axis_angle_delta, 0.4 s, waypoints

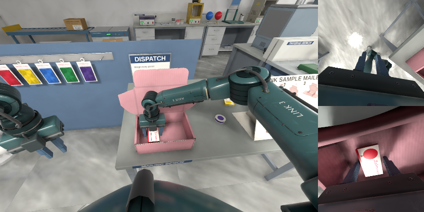R 460 -16 819, -1 0 -100, -1 -100 0, 68. L 333 301 952, -1 0 -100, 42 -91 -1, 28. Base. Head -6 42. Camera 112 -9 1316, 74 -8 -67, -11 -99 0

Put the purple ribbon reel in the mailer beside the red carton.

right position: 0.1 -0.5 8.2; rotation: -0.42 -0.14 -0.90 0.9
left position: 0.0 0.0 0.0
base: 0.0 0.0 0.0
